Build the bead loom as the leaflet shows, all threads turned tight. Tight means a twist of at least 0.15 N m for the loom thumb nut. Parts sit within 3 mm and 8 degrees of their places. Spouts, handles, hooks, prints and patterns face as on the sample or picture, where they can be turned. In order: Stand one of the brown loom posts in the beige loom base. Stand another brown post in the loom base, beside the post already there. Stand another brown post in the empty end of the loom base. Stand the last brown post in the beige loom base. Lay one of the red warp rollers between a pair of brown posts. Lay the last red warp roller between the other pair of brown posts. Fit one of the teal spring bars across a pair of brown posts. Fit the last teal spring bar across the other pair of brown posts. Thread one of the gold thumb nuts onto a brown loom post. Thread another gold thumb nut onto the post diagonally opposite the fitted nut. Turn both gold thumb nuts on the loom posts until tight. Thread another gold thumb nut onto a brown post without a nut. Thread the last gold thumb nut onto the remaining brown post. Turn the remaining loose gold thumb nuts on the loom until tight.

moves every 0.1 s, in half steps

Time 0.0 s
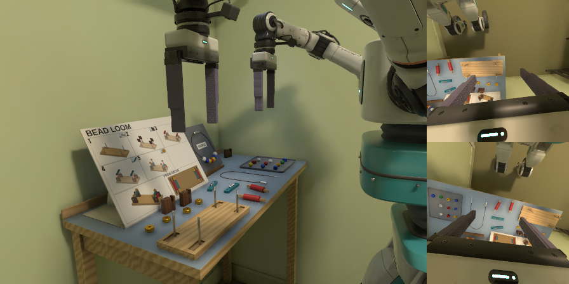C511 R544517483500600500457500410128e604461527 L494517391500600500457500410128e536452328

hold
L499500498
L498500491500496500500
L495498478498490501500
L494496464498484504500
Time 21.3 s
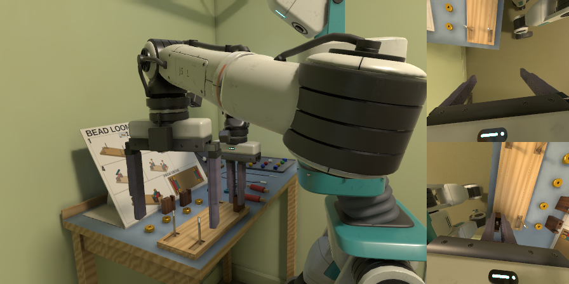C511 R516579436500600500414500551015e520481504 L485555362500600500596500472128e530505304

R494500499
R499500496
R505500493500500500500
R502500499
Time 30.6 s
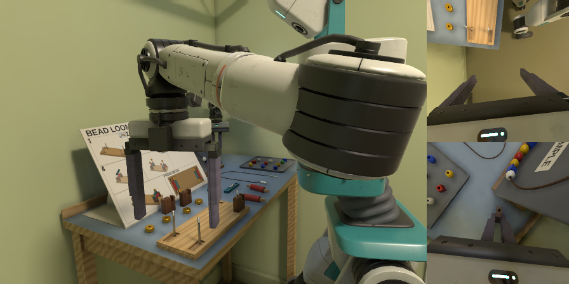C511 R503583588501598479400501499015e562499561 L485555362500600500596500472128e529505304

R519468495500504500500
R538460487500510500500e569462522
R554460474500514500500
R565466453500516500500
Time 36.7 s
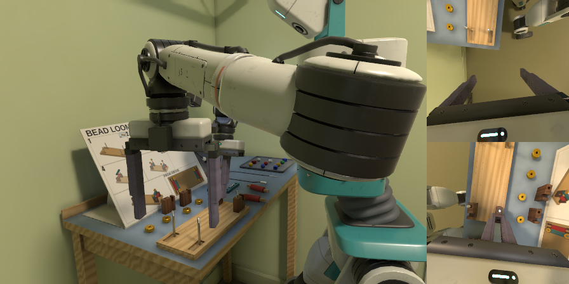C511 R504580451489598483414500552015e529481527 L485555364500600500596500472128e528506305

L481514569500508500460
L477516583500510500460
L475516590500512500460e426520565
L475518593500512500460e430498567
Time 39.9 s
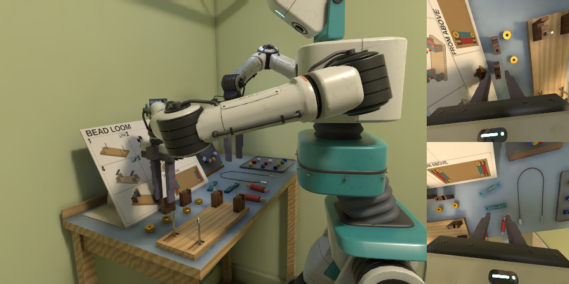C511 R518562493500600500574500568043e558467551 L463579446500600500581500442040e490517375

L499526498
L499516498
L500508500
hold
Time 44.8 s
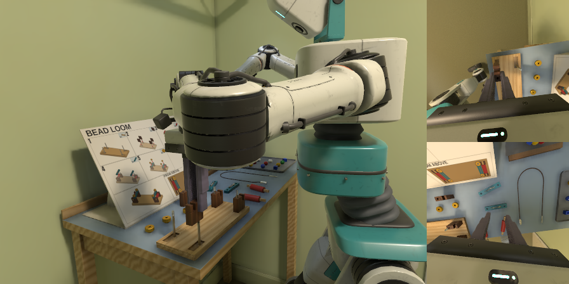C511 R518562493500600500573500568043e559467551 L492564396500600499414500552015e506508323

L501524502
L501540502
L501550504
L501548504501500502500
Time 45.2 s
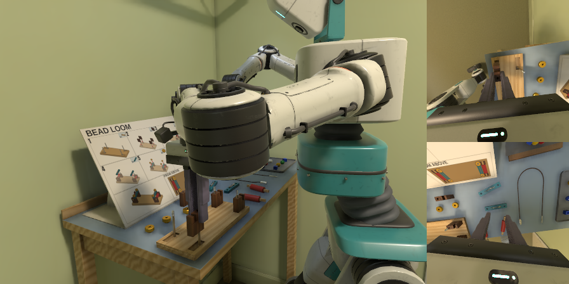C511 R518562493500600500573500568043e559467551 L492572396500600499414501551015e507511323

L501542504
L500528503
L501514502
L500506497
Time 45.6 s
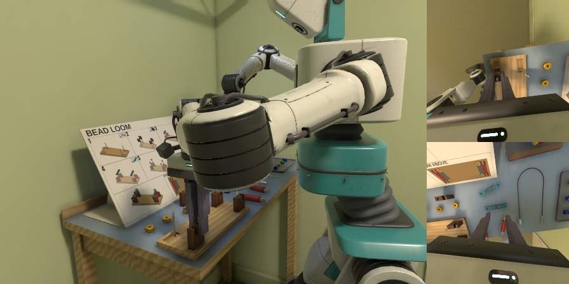C511 R518562493500600500573500568043e559467551 L492579396500600500414500551015e507514323

L499504493
hold
L497504497
L499506498
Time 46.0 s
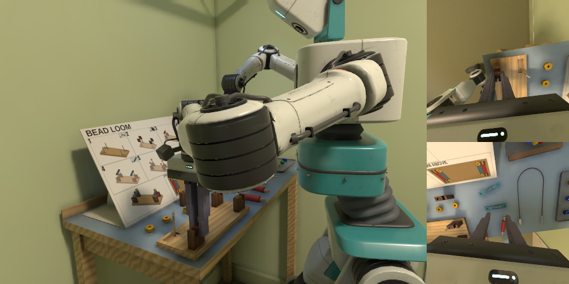C511 R518562493500600500573500568043e559467551 L492579396500600500414500552015e508514322

L499506498
L499502498500500500500
hold
hold
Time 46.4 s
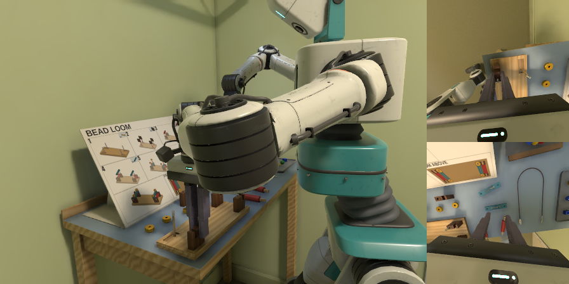C511 R518562493500600500573500568043e559467551 L492580396500600500414500552015e508514322

L499502498500500500526
hold
hold
hold
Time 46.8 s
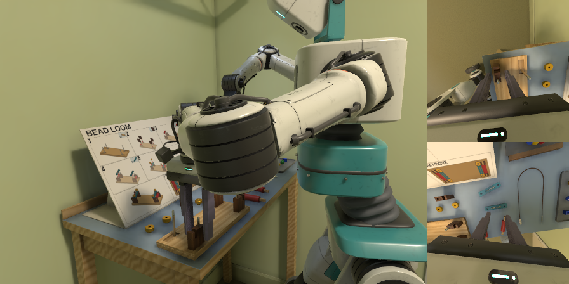C511 R518562493500600500573500568043e559467551 L492580396500600500414500552041e508514322

hold
hold
L500488500
L500470500
L498454507
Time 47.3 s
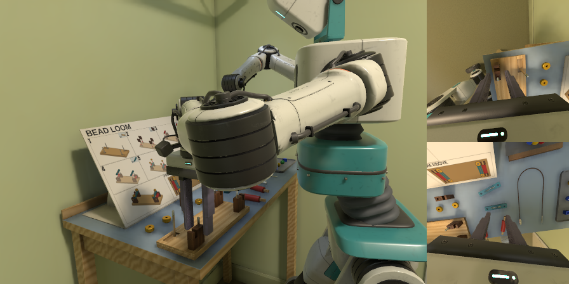C511 R518562493500600500573500568043e559467551 L492576396500600501414500552041e508513322

L497444515
L492448535e468482536
L484460557e454484561
L479476579499498498500
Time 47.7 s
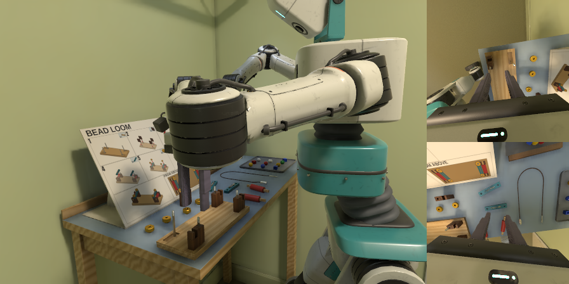C511 R518562493500600500573500568043e559467551 L489566405500600500414500552041e502510329

L474490595
L472500605
L469502608501498502500
L470506606
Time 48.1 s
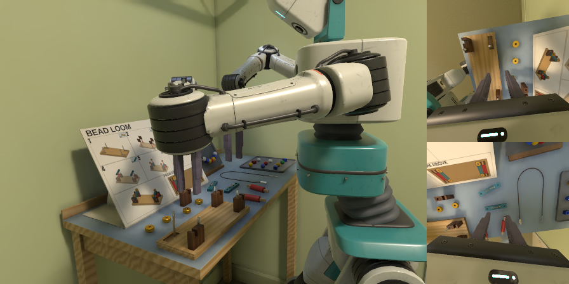C511 R518562493500600500573500568043e558467551 L483565428501600500414501550041e491510352

L472512605
L471520604
L472528599501498502500
L475530587
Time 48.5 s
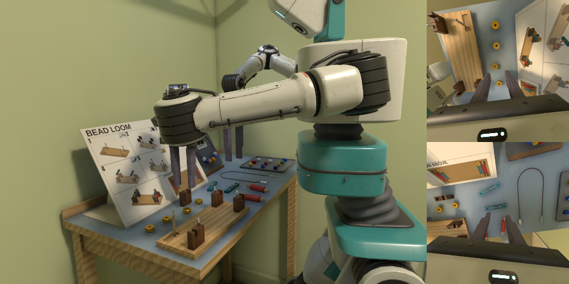C511 R518562493500600500573500568043e558467551 L478569448501600499413501550041e488511374

L480526570e504500566
L485520545
L491510520
hold
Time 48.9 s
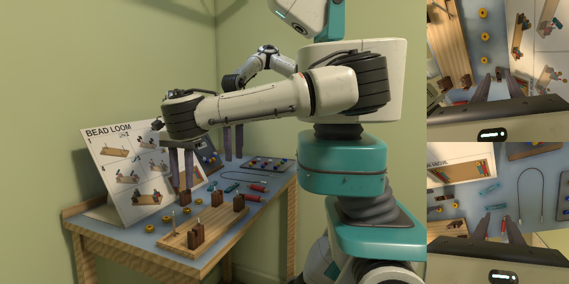C511 R518562493500600500573500568043e559467551 L475573459501600500413501549041e489512385

hold
hold
hold
L500518500
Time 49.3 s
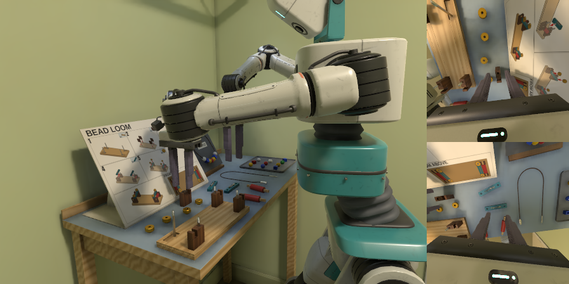C511 R518562493500600500573500568043e559467551 L475574458500600500413500549041e489512385

L500534500
L500538500
L498534501
L500526500
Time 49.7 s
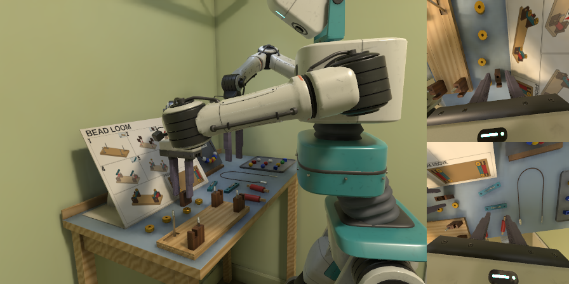C511 R518562493500600500573500568043e559467551 L475582458500600500413500549041e490515385

L500516500
L500508500
hold
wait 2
L500500500500502500460
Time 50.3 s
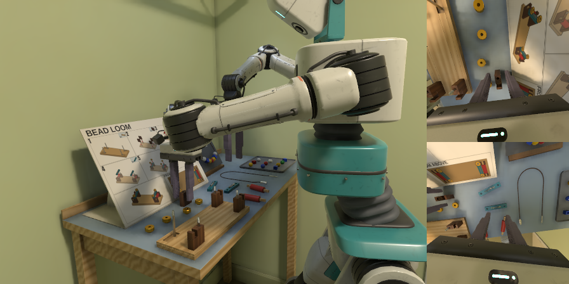C511 R518562493500600500573500568043e559467551 L475583458500600500413500549041e490517385

hold
hold
hold
hold
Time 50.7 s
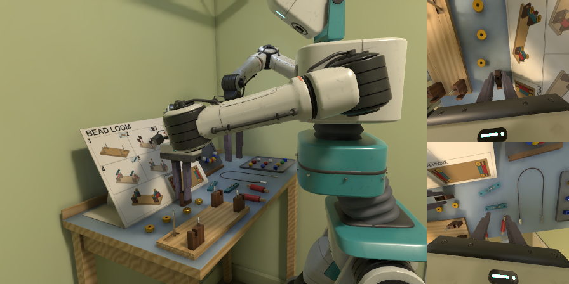C511 R518562493500600500573500568043e559467551 L475583458500600500414500550015e490517385

hold
hold
hold
L499490498500496500500
L499472496500490500500
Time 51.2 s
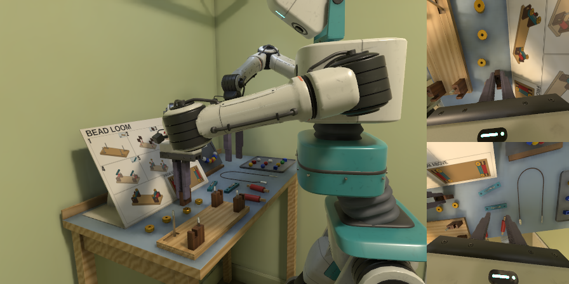C511 R518562493500600500573500568043e559467551 L475582458500600500412500548015e490516385

L500456487500478500500
L501450476500460500500
L501452463500440500500
L502456452500422500500e494486458
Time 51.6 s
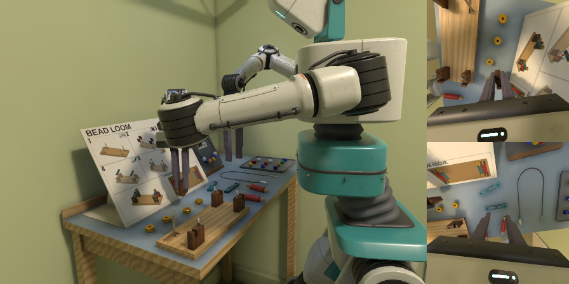C511 R518562493500600500573500568043e559467551 L475571452499600501401499514015e489513379

L501458448499412498500e496486454
L500460446499406498500e498488453
L502464445499406498500e498480453
L503468443499406498500e500472449
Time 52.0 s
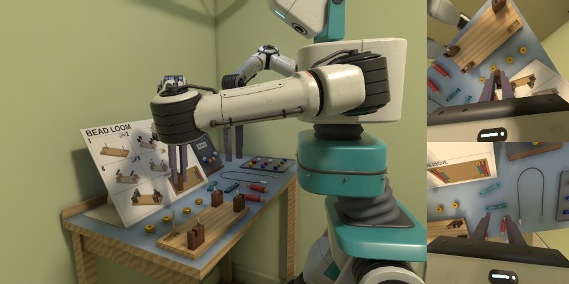C511 R518562493500600500573500568043e559468551 L475563440499600500415500447015e488510368

L502474445499406498500e503476449
L502482445500406500500
L502490445500406500500
L503496446499406498500
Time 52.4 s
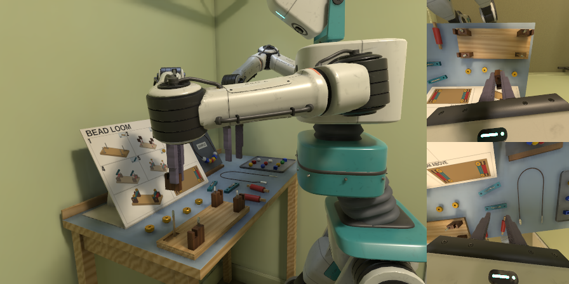C511 R518562493500600500573500568043e559468551 L476559429499600500462500407015e490507357

L503500446499406498500e513488449
L502500445500406500500e516478441
R500500500 L502500445500406500500e519490444
L502502445500406500500e519500451
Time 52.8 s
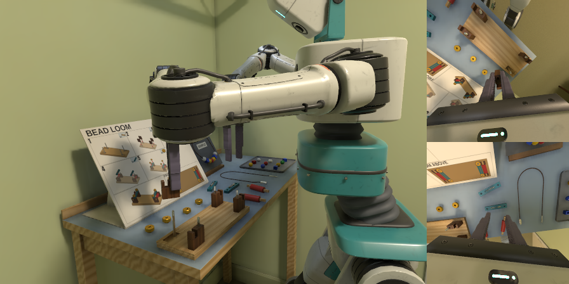C511 R518561493500600500573500568043e559467551 L476559416500600500540500408015e493505345

L500502449500410500500e521502452
L500504456500420500500
L502508465500438500500
L500510474500458500500
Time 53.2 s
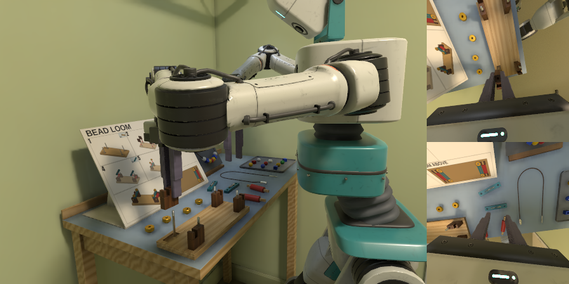C511 R518562493500600500573500568043e559467551 L476561407499600500581500442015e497506336

L500508487500476500500
L499506496
L500504500
hold
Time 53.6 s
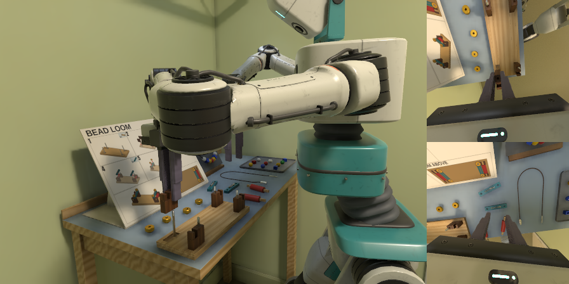C511 R518562493500600500573500568043e559467551 L476562406499600500585500448015e498507335

hold
hold
L500504500
L500508500
L500508500
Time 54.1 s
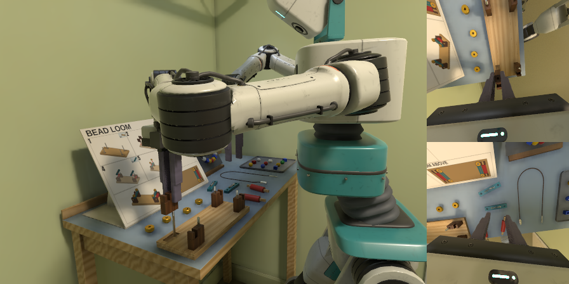C511 R518562493500600500573500568043e559467551 L476563406500600500585500448015e498507335

L500506500
L500508500
L500508500
hold
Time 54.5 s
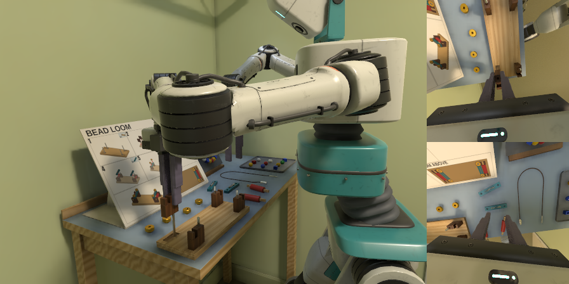C511 R518562493500600500573500568043e559467551 L476564406500600500585500448015e498508335

hold
hold
L500512500
L500526500500498500500
L501540502
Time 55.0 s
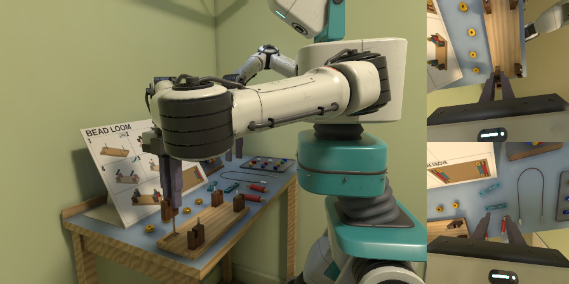C511 R518562493500600500573500568043e559467551 L476567406500600500585500448015e498509335

L501548502
L503550503
L503542503
L503528503
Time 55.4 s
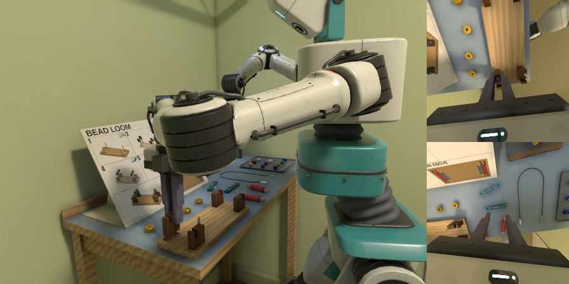C511 R518562493500600500573500568043e559467551 L476577406499600499586500449015e499513335

L501514502
L500506500
L497502497
L496504495
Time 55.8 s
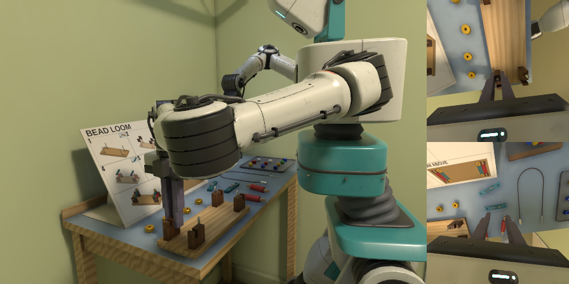C511 R518561493500600500573500568043e559467551 L476579406500600500586500448015e499514334

L497506497
L499508498
L499506498
hold
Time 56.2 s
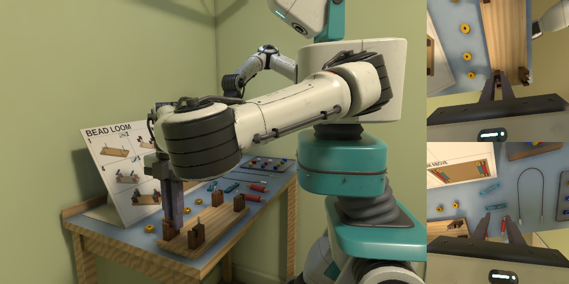C511 R518562493500600500573500568043e559467551 L476580406500600500586500448015e500515334

hold
L500500500499500498528
hold
hold
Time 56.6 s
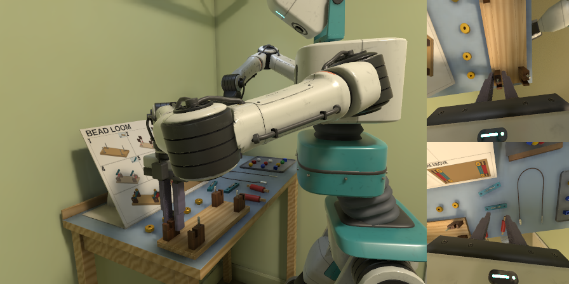C511 R518562493500600500573500568043e559467551 L476580406500600500586499448034e499515335

hold
L500500500
hold
R502502499 L500498500
R516512495497498497500 L500484500e499486496
R531526488495498494500 L500468500
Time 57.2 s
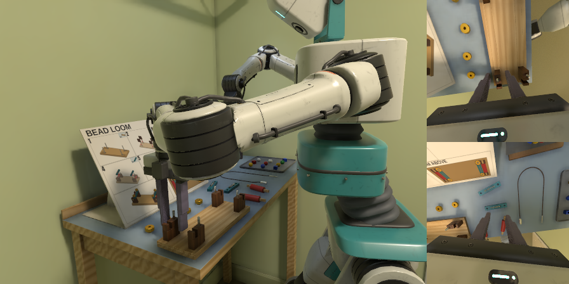C511 R519563493501600499573500568043e558468551 L476579406500600500586500448043e499513335

R547538482490498490500 L501454502500502500500
R556544478488498489500e502540519 L503446500500508500500
R561546477488498489500e502552522 L511448501500520500500
R558546476488498489500e502546519 L518456503500534500500
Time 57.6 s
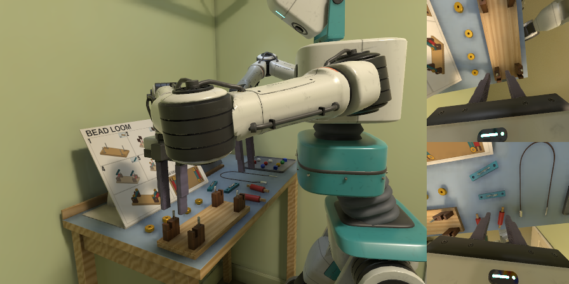C511 R531572488509599491572500569043e559476555 L477568406500600500582500442043e498509334

R549538481488496489500 L527470504500552500500
R537528485491498492500e504532512 L532480505500566500500
R522516492e506528511 L533486506500572500500
R509508498499500498500e503522507 L533490506500570500500
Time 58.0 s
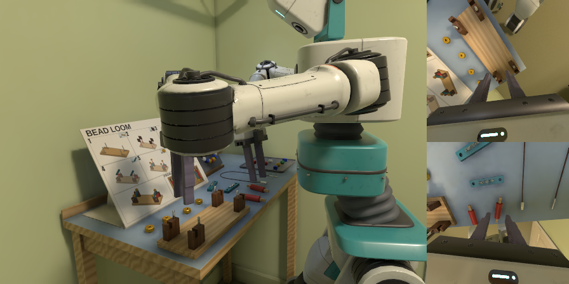C511 R539578485514598485571500570043e559483557 L483563407499600500553500415043e498507334

L529492505499560498500
L523494502499546498500
L513498503502526499500
hold
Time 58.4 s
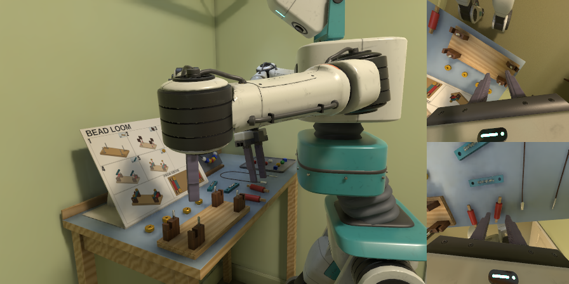C511 R539578485515598485571500570043e560484558 L489562408500600500514500401043e498506334

hold
L500500500
R500502500
R497514500
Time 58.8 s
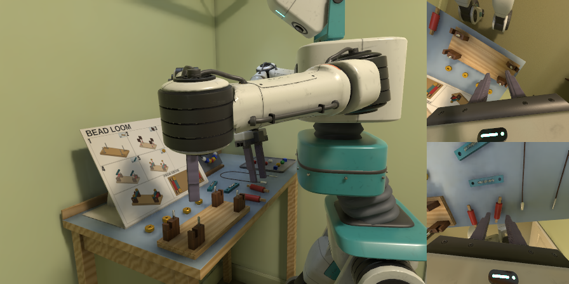C511 R539579485515598485571500570043e559484558 L489562408500600501514501401043e498506334

R496530501
R497536503 L500500500
R498534501
R500526500
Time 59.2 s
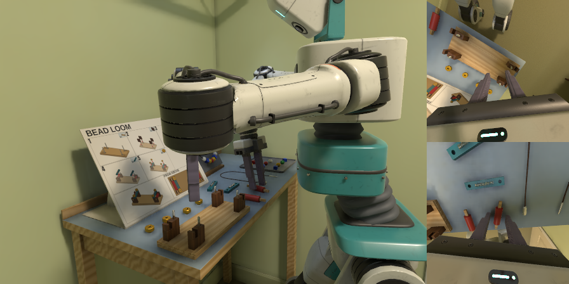C511 R538585485515598485571500570043e557488557 L489562408500600501514501401043e498506334

R500516500
R500508500
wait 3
R500500500500500500460
R500500500500500500460
R500500500500500500460
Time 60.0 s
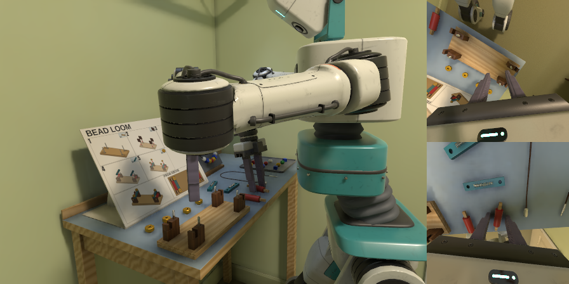C511 R538588485515598485571500570043e556489557 L489562408500600501514501401043e498506334

hold
hold
R500500500500500500476
hold
hold
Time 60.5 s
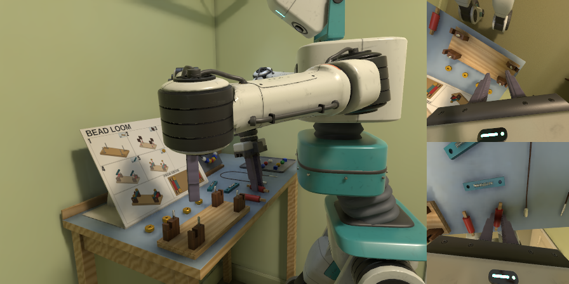C511 R538588485515598485571500570020e556489557 L489562408500600501514501401043e498506334

R497490497
R494472492500498500500
R486454480500496500500
R477444462500494500500e470464475
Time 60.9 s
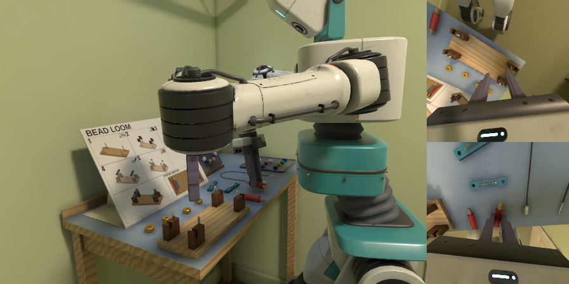C511 R537582483515598485570500571020e555486556 L489562408500600501514501401043e498506334

R464442446500490500500e452460459
R456442436500488500500e441464443
R451446427499488498500
R450452422499488498500
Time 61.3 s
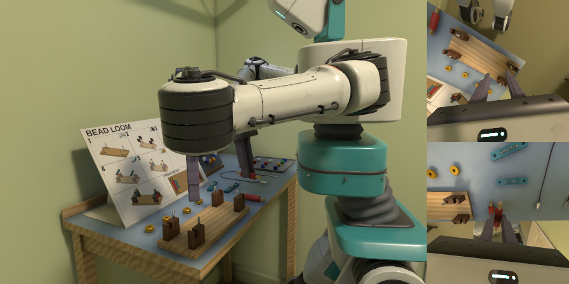C511 R528570470516598487564500577020e543479544 L489562408500600500514500401043e498507334

R449464421498486501500
R446478418498486501500
R450494425498486501500
R457508437498488501500
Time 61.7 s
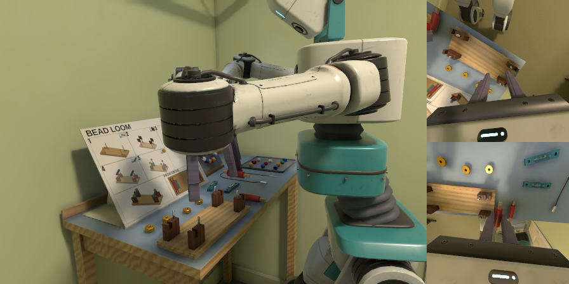C511 R516564452518598489555499583020e530478528 L489562408500600500514501401043e498507334

R470522457498492501500
R483530475
R491532489
R497526497
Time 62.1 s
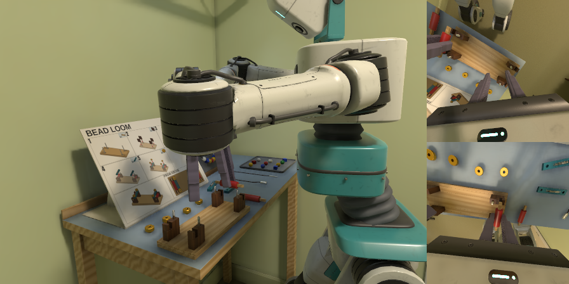C511 R512569446518598489552500585020e525482520 L489562408500600501514501401043e498507334

R500518500
R500510500
hold
hold
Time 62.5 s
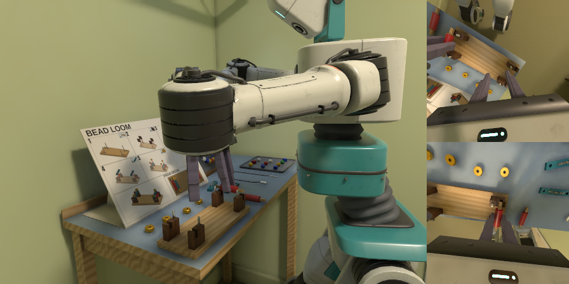C511 R512573446518598489552500585020e525483520 L489562408500600501514501401043e498507334

hold
R500506500
R500510500
R501512502
R501510502
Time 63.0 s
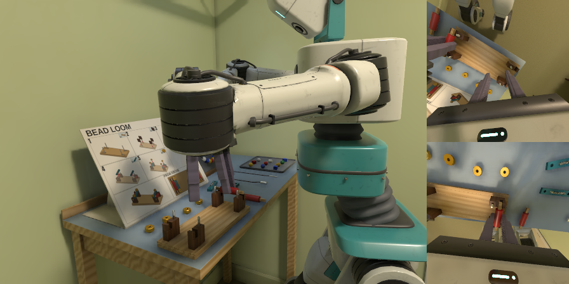C511 R512574446518598489552500585020e525484520 L489562408500600501514501401043e498507334

R504506505
R503504507503500500500
R501506504511500494500
R500508500518500488500
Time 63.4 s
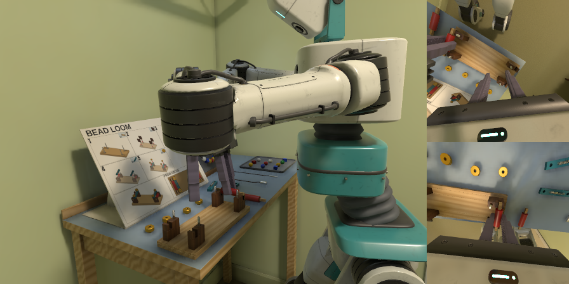C511 R512575446519598492552497585020e524484518 L489561408500600501514501401043e498507334

R500506500514500491500
hold
hold
R500500500500500500500
